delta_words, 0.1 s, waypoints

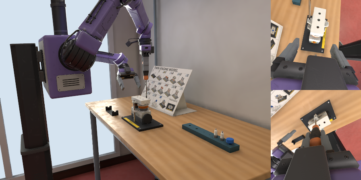R 50 117 1193, 0 100 0, 9 1 -100, 29. L -34 230 1287, 30 71 -64, -91 0 -43, 94. Base. Camera 416, -1 19 98, 100 4 0

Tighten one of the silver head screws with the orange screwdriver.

R up 1 ccw 51 close 27 L up 1 B499500500
